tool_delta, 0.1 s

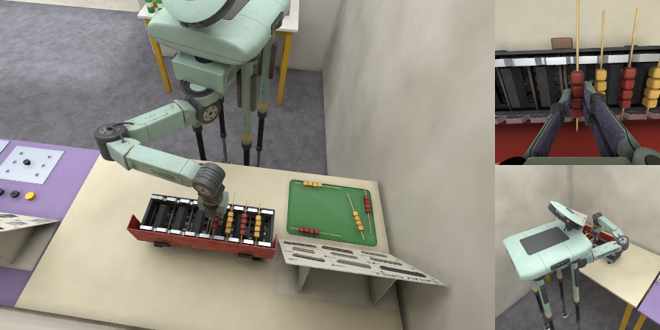R -88 828 345, 0 100 0, 99 0 -17, 18. Base. Camera 985, 2 83 56, 100 -2 0

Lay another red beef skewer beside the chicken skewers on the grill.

R497493523501500496496 B500500500
